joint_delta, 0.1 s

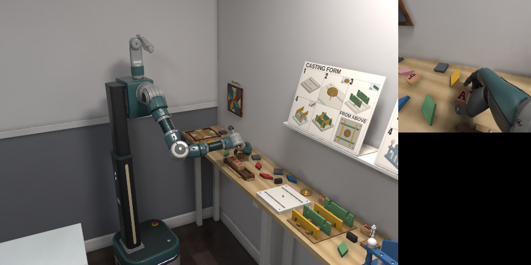R joints 2 39 14 84 76 -60 0, 524 -369 41, 12 61 -79, 98 -18 1, 34, tips 15 12 125, 15 79 126, 6 44 74, -10 40 66, -21 39 60. Torso joints 779. Base. Camera -670 -1804 882, 50 79 -36, 84 -54 -2

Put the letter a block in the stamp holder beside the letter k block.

R502494495483502505486496t500503500i500495500m500500500r500500500l500500500 B500500500
